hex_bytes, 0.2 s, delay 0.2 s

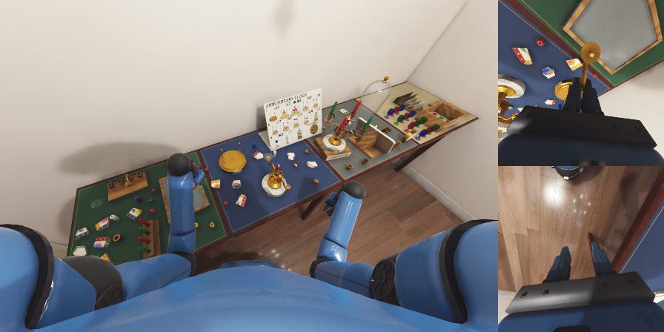R 402 798 294, 0 100 0, -76 0 65, 41. L -221 636 386, 0 94 34, -86 -18 47, 9. Base. Head -1 54. Camera 1621, 0 81 58, 100 0 0

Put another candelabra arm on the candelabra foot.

800800800800800800900800800800800800800FFF71F6A688A800800
